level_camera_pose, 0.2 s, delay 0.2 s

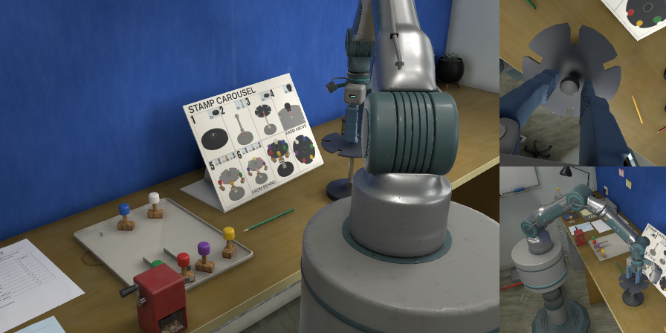R 279 581 1418, 0 100 -1, 40 1 92, 41. Base. Camera 755, -1 43 90, 100 1 0
R570645604500600499540501592041 B500500500

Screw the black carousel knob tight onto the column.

R565645604500600499447501585041
